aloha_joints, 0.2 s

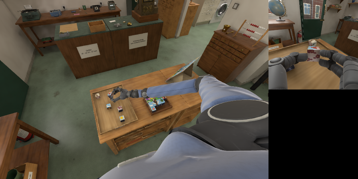R joints 40 51 -84 92 8 5 145, 801 -156 87, 62 70 -36, 75 -66 0, 32, tips 0 -27 158, 15 27 160, -15 27 160. Torso joints 908. Base. Head -28 50. Camera 124 -45 958, 56 -30 -77, -47 -88 0
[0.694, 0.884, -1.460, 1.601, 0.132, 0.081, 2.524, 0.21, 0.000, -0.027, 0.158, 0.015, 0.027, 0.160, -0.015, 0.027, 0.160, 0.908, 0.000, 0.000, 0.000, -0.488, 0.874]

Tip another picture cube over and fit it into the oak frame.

[0.646, 0.861, -1.440, 1.552, 0.216, 0.114, 2.511, 0.11, 0.000, -0.022, 0.156, 0.015, 0.023, 0.159, -0.015, 0.023, 0.158, 0.908, 0.000, 0.000, -0.001, -0.487, 0.874]
